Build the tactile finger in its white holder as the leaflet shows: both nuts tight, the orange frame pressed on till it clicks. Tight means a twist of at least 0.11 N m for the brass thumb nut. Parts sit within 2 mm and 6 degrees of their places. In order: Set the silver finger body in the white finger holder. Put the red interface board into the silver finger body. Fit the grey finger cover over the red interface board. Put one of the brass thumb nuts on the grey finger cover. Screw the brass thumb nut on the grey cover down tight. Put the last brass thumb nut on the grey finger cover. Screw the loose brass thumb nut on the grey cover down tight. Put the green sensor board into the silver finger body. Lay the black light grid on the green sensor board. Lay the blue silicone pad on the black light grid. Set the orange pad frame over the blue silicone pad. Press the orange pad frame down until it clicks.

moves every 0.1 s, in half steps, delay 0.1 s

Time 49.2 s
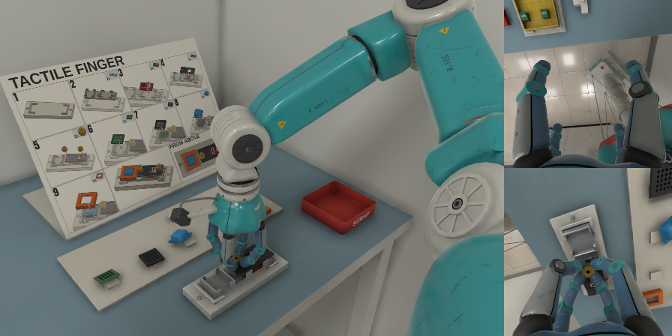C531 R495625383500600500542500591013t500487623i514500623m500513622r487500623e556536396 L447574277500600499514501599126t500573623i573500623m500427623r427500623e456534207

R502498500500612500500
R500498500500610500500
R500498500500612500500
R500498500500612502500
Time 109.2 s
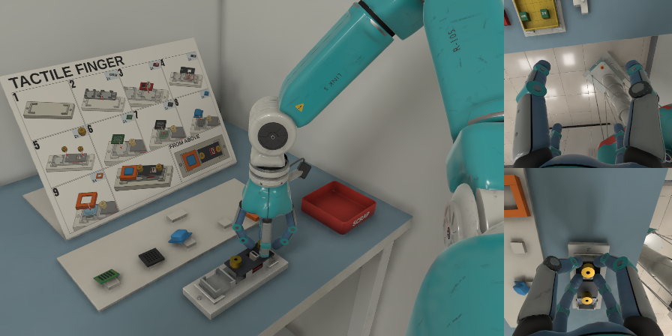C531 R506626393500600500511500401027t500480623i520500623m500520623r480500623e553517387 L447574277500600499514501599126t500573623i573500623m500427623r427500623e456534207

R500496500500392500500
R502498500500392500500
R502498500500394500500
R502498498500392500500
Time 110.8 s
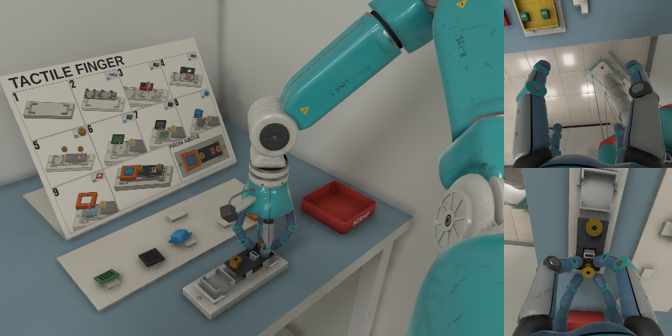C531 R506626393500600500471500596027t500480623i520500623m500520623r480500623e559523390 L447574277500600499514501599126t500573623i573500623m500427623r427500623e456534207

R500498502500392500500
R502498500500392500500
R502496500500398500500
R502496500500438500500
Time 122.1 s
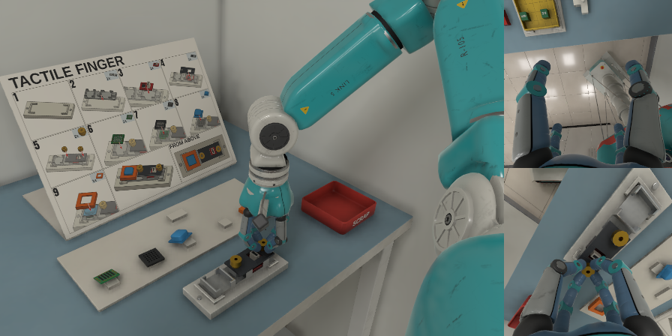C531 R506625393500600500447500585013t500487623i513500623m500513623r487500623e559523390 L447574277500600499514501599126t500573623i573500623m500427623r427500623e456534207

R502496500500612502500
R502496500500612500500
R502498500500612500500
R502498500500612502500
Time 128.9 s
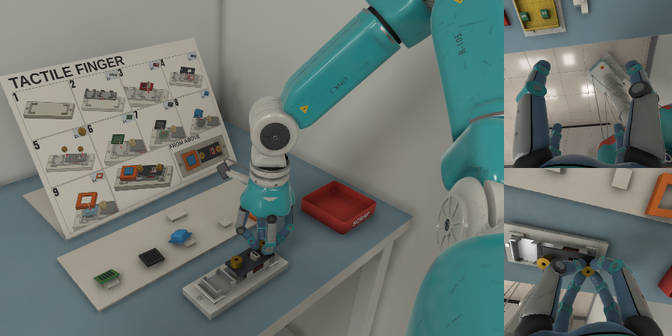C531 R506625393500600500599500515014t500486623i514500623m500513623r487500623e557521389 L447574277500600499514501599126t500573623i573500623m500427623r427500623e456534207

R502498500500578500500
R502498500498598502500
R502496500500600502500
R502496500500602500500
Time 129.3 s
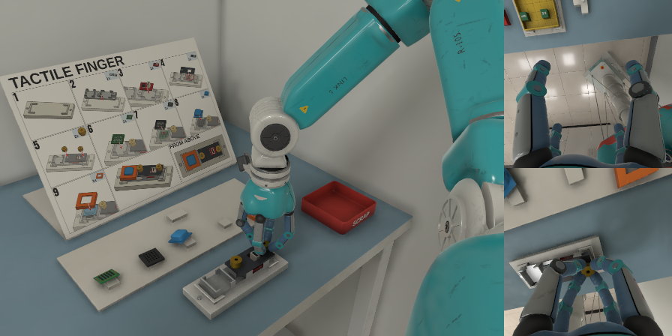C531 R506626393499600500592501461013t500486623i514500622m500513623r487500623e556520388 L447574277500600499514501599126t500573623i573500623m500427623r427500623e456534207

R502498502500604500500
R502498502500602500500
R502498500500602500500
R502498500498602500500
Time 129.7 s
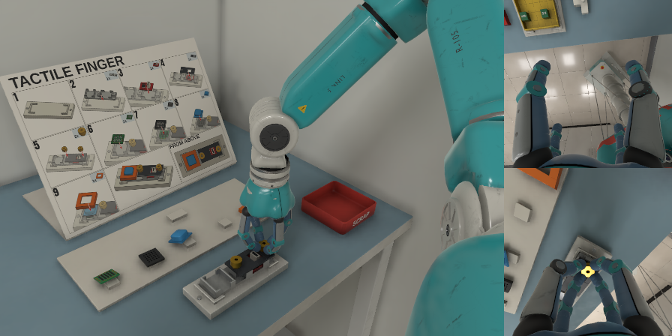C531 R506626393500600501540501408013t500487623i513500622m500513623r487500623e554518387 L447574277500600499514501599126t500573623i573500623m500427623r427500623e456534207

R502498500498602502500
R502498500500602502500
R502498500500596500500
R502498500500560500500
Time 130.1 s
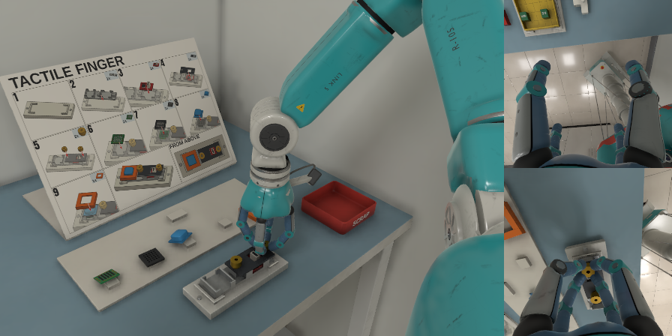C531 R506626393500600501467500406013t500487623i513500622m500514623r487500623e552516386 L447574277500600499514501599126t500573623i573500623m500427623r427500623e456534207

R502498500500522500500
hold
Rm500486493r513500494
Rt500506497i491500496m500489495r510500496
Rt500502499i497500499m500496499r503500499
Rt500499500i501500500m500501500r499500500
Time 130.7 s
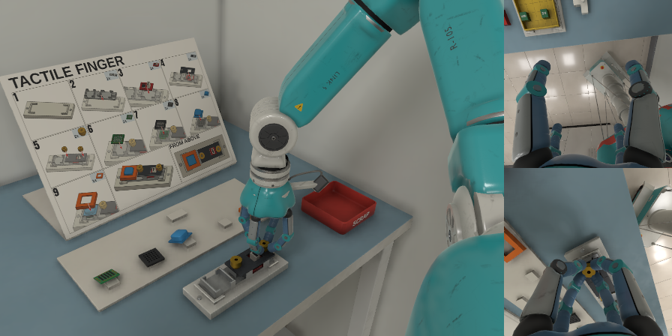C531 R506626393500600501451501413014t500487623i514500622m500515623r487500623e550515385 L447574277500600499514501599126t500573623i573500623m500427623r427500623e456534207

Rt500498500i502500500m500502500r498500500
Rt500497500i503500500m500503500r497500500
Rt500496500i504500500m500504500r496500500
Rt500495500i505500500r496500499
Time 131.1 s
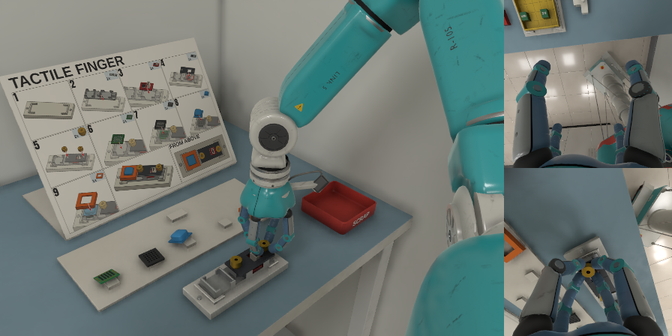C531 R506626393500600501451501413019t500485623i516500623m500517624r484500623e550515385 L447574277500600499514501599126t500573623i573500623m500427623r427500623e456534207

R502498500i503500500
Rr498500500
hold
R502498500500494500500
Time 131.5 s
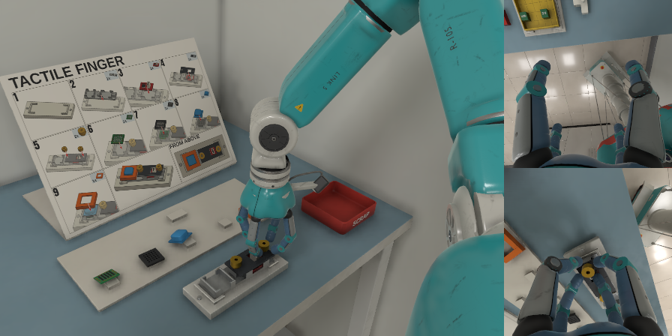C531 R506626393500600501451501413026t500480623i520500623m500520624r481500623e550515385 L447574277500600499514501599126t500573623i573500623m500427623r427500623e456534207

R502498500500456500500
R500498500500418500500
R502498500500398500500
R502498500500396500500
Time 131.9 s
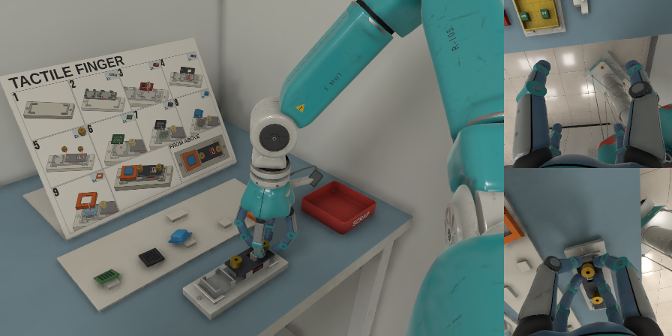C531 R506626393500600500480500402027t500480623i520500623m500520623r480500623e552517386 L447574277500600499514501599126t500573623i573500623m500427623r427500623e456534207

R502498500502394500500
R502498500502396500500
R500498500502394500500
R500498500500396498500
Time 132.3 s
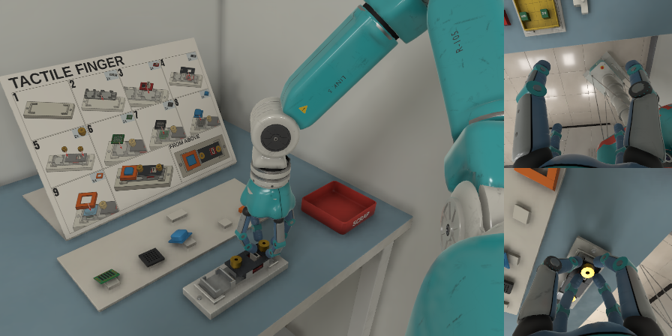C531 R507626393500600500563501422027t500480623i520500623m500520623r480500623e555519388 L447574277500600499514501599126t500573623i573500623m500427623r427500623e456534207

R502496500500396498500
R502498500502396500500
R502498498500396500500
R500498500500402500500
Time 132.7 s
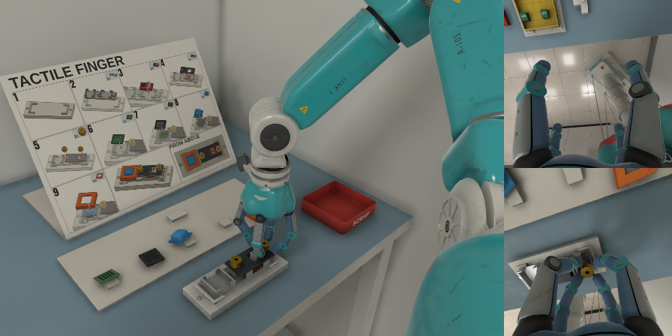C531 R506626393500600501599500489027t500480623i520500623m500520623r480500623e557521389 L447574277500600499514501599126t500573623i573500623m500427623r427500623e456534207

R500498502500438500500
hold
hold
hold
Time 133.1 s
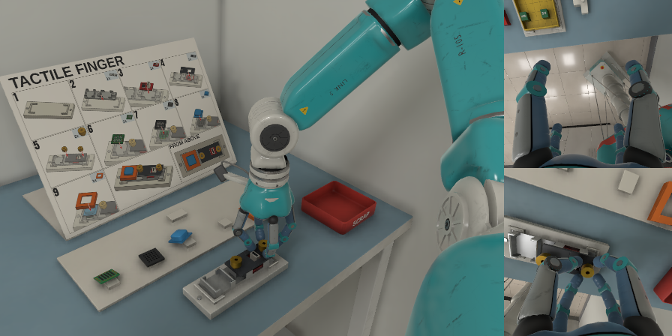C531 R506626393500600500597500526027t500480623i520500623m500520623r480500623e557521389 L447574277500600499514501599126t500573623i573500623m500427623r427500623e456534207

R502496498
R502494498t500504500i497500500m500495500r504500500
Rt500505500i496500500m500494500r505500500
R502496500t500505500r505500500
Rt500505500i496500500m500494499r505500500
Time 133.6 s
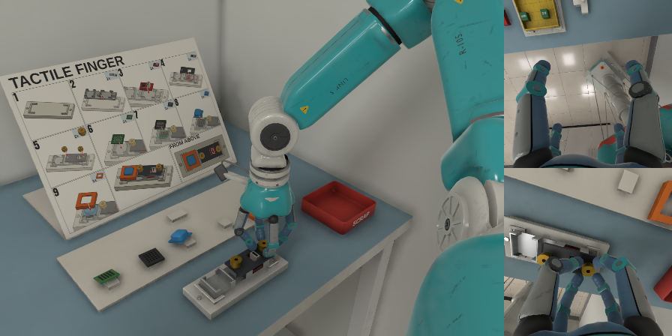C531 R506625393500600500597500525021t500483623i518500623m500517624r482500623e557521389 L447574277500600499514501599126t500573623i573500623m500427623r427500623e456534207

Rt500505500i496500500m500494499r505500500
Rt500500499i495500501m500499500r506500500
Rt500503498i497500498m500495498r504500498
Rt500507496i492500495m500490494r509500495
Rt500511495i487500492m500485492r513500492
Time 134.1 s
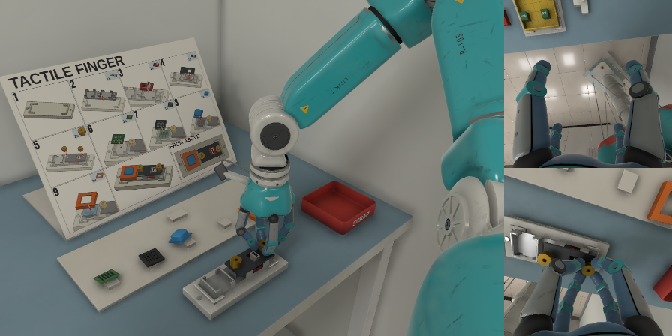C531 R507625393500600500597500525016t500485623i515500624m500514624r486500624e557521389 L447574277500600499514501599126t500573623i573500623m500427623r427500623e456534207

hold
R502498500500506502500
R502498500500542502500
R502498500500580500500
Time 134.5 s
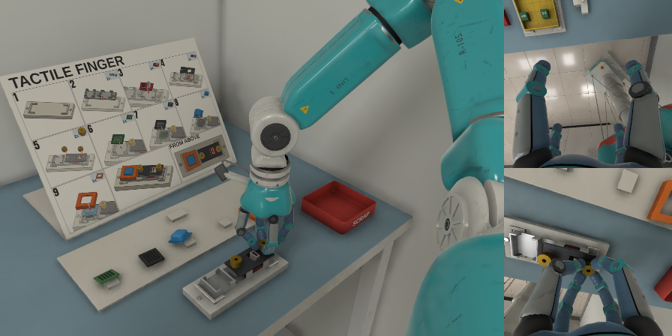C531 R507625393500600500597500523014t500486623i515500623m500513623r488500623e557521389 L447574277500600499514501599126t500573623i573500623m500427623r427500623e456534207

R502498500498596500500
R502498500498600500500
R502498500500602500500
R500498500500602500500
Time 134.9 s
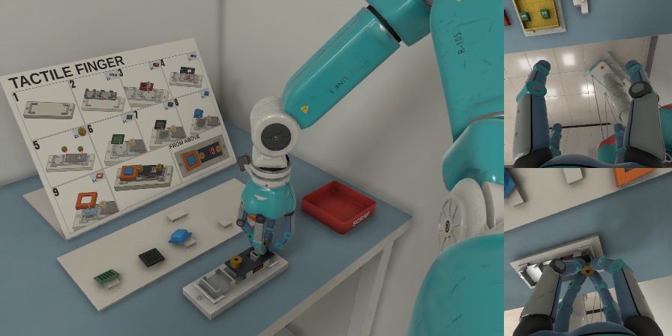C531 R507626393500600500587500451014t500485623i514500622m500512623r488500623e556519388 L447574277500600499514501599126t500573623i573500623m500427623r427500623e456534207

R502498504500602500500m501490495r510499495
R502498502500604500500
R502498500500604500500i490499495m501489494r512499494
R502498500498602500500
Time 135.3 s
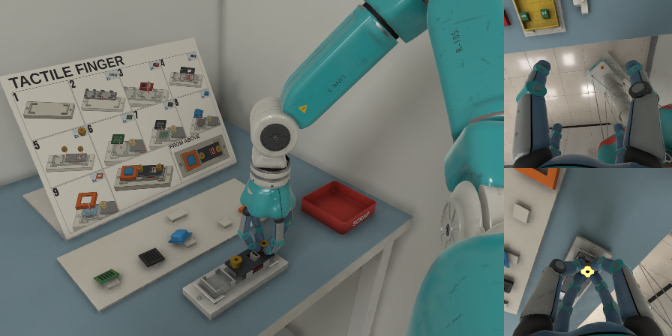C531 R506626393500600500529500404014t500486623i514500622m500513623r487500623e554518387 L447574277500600499514501599126t500573623i573500623m500427623r427500623e456534207

R502498502498602500500
R502498500500596500500
R502498500500558500500
R502498500500522500500
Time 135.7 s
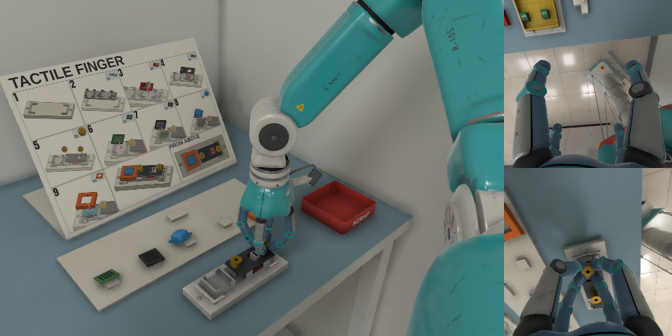C531 R506626393500600500466500406013t500487623i513500622m500513623r487500623e551516386 L447574277500600499514501599126t500573623i573500623m500427623r427500623e456534207

hold
hold
R504498500500548500500e484488491
R504500500498594500500
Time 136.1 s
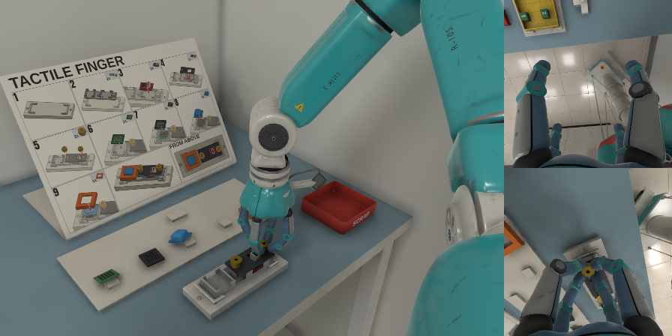C531 R506626393500600500454500411014t500486623i514500622m500513623r487500623e550515385 L447574277500600499514501599126t500573623i573500623m500427623r427500623e456534207

R502500498498612500500i489499495m500486493r513499493
R502498500500606500500
R502498500500566500500
R502498500500524502500
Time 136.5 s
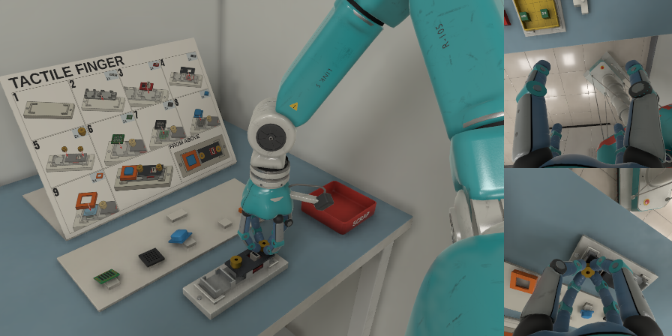C531 R506626393500600500406500467013t500487623i513500622m500514623r487500623e544512381 L447574277500600499514501599126t500573623i573500623m500427623r427500623e456534207

hold
hold
Rt500506497i492500496m500489495r510499495
Rt500502499i497500499m500496499r504500499
Rt500499500i501500500m500501500r499500500
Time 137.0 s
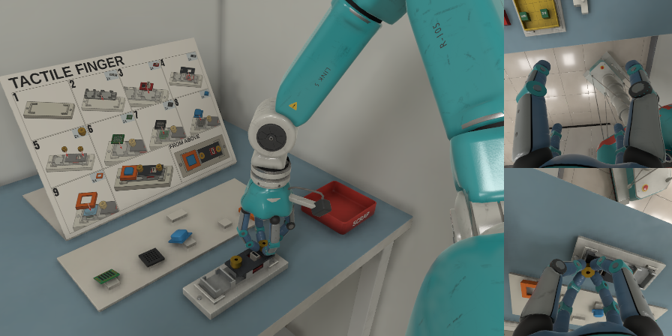C531 R506626393499600500404499471014t500487623i514500622m500514624r486500623e544511381 L447574277500600499514501599126t500573623i573500623m500427623r427500623e456534207

Rt500498500i502500500m500502500r498500500
Rt500497500i503500500m500503500r497500500
Rt500496500i504500500m500504500r496500500
Rt500496500i505500500m500505499r496500500
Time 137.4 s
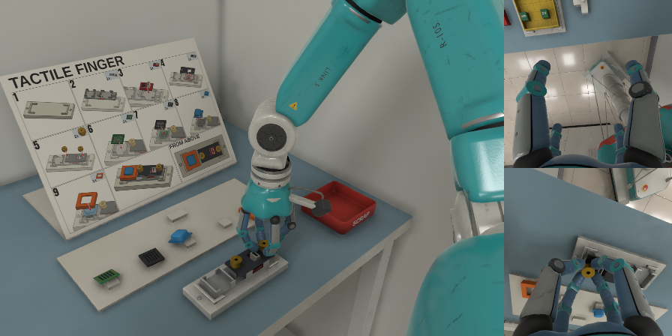C531 R507626393499600500404499471019t500484623i516500622m500516624r484500623e544511381 L447574277500600499514501599126t500573623i573500623m500427623r427500623e456534207

Rt500497500i503500500m500504499
Rt500498500i502500501
Rm500501500
R502496498
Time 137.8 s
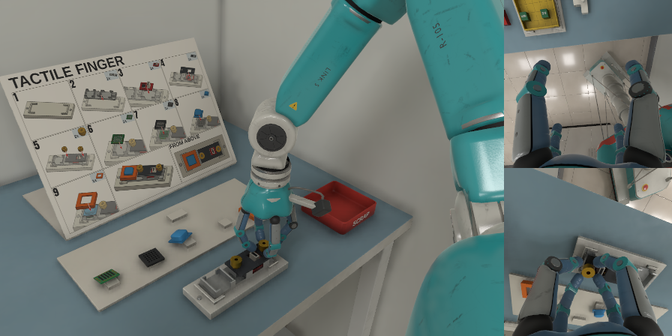C531 R506626393499600500404499471027t500480623i520500623m500521623r480500623e544511381 L447574277500600499514501599126t500573623i573500623m500427623r427500623e456534207

R502486498500500498500
R500476500
R502472500
R502474500
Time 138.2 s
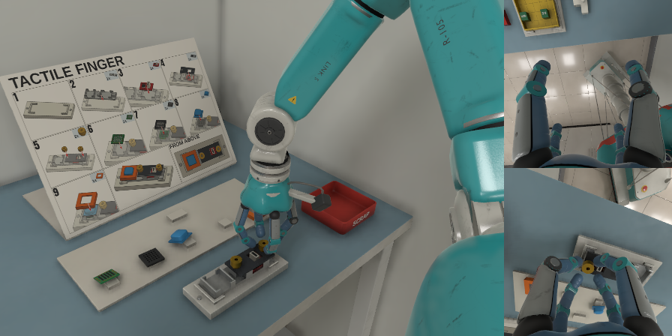C531 R506622393500600500404500471027t500480623i520500623m500521623r480500623e545509379 L447574277500600499514501599126t500573623i573500623m500427623r427500623e456534207

R502484500
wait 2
Ri501500500r499500500
Rt500492503i511500503m500507503r488500503
Rt500475505i537500504m500524505r464500504
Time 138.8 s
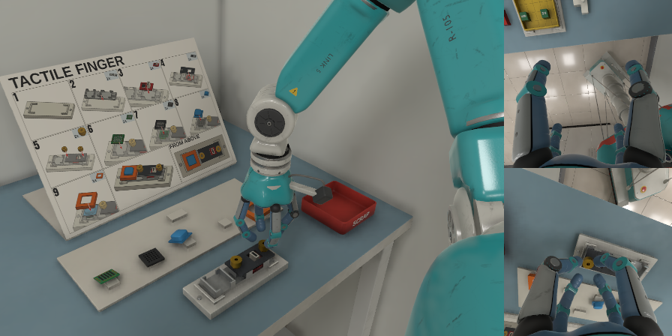C531 R507620393500600500404500471027t500480623i520500623m500521623r480500623e546508379 L447574277500600499514501599126t500573623i573500623m500427623r427500623e456534207

Rt500462503i557500496m500541503r443500496
Rt500457498i558500488m500545498r442500488
R502496498t500469495i545500482m500533495r454500482
Rt500482495
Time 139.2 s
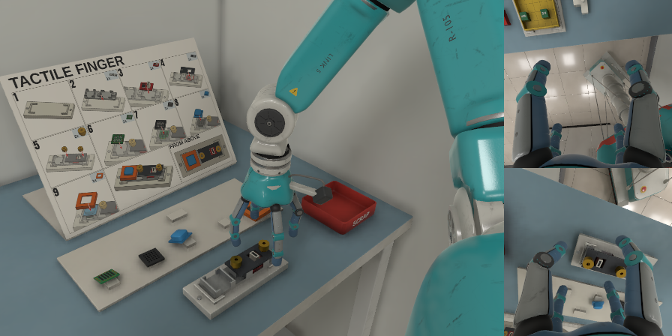C531 R507620393500600500404500471109t500438627i576500622m500561627r424500622e546508379 L447574277500600499514501599126t500573623i573500623m500427623r427500623e456534207

Ri514500490r487500490
Rr494500495
hold
hold
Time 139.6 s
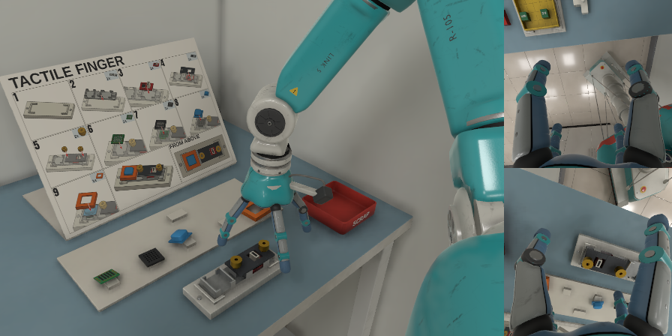C531 R507620393500600500404500471126t500427623i595500610m500572623r406500610e546508379 L447574277500600499514501599126t500573623i573500623m500427623r427500623e456534207

Ri501500499e515510511
Re527518519
Rt500501501e531522521
Re529524521
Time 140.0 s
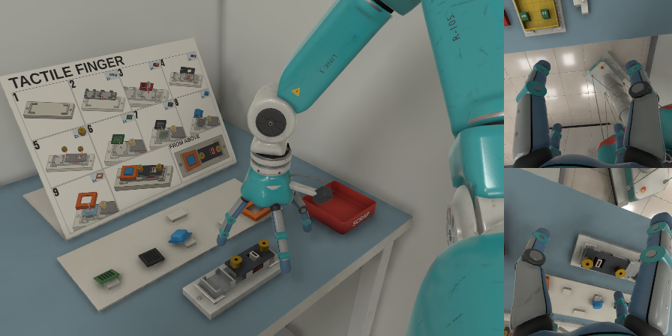C531 R507620393500600500404500471126t500427623i596500609m500572623r404500608e551511382 L447574277500600499514501599126t500573623i573500623m500427623r427500623e456534207

R500498500e529524521
Re527524519
Re525524515
Re523522513
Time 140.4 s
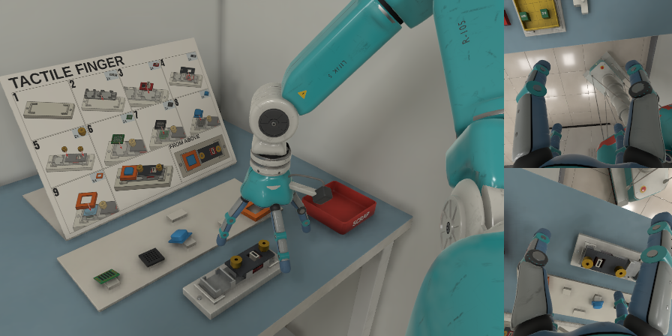C531 R506620393500600500404500471126t500428623i596500608m500572623r404500608e557516385 L447574277500600499514501599126t500573623i573500623m500427623r427500623e456534207

R498492500t500506500m500493500
R492478498500498498500t500512500m500488500e510506504
R474472495500492500500m500489500
R441482489498484500500t500509499m500490499
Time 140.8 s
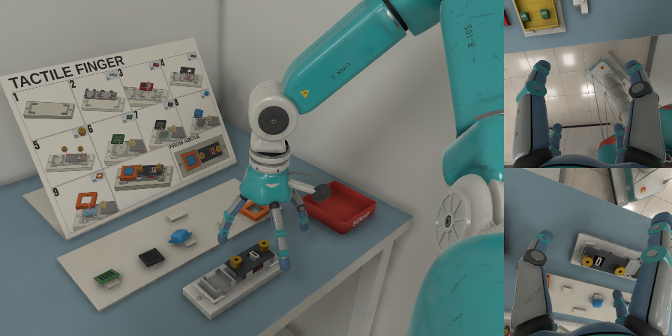C531 R506619393501600500404501471119t500433624i596500608m500566624r404500608e559517386 L447574277500600499514501599126t500573623i573500623m500427623r427500623e456534207

R417494484498480500500t500507499m500489499
R405500483498478500500t500506500m500489500
R401500483498476500500t500505500m500488500e456658552
R399498481498474500500t500506500m500487500e429648531
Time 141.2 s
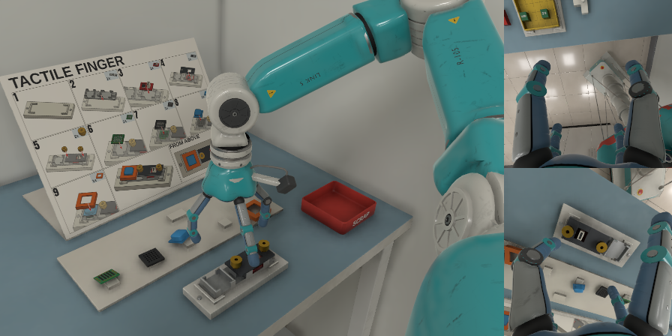C531 R487617389501600499411500455094t500445623i596500608m500552623r404500608e553544398 L447574277500600499514500599126t500573623i573500623m500427623r427500623e456534207

R399498477498474498500t500507500m500488500
R399500475500474498500t500508500m500488500
R401500477500474500500t500508500m500488500
R401498477498474500500t500508500m500488500
